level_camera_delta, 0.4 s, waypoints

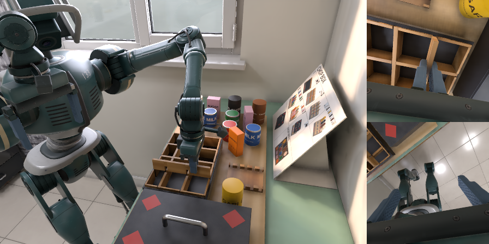R -299 296 465, 0 100 0, -60 0 -80, 110. L 5 545 598, 1 100 0, -27 0 -96, 7. Base. Camera 638, -3 53 85, 100 5 0

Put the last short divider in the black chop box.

R500500500 L498502496500500500493 B500500500
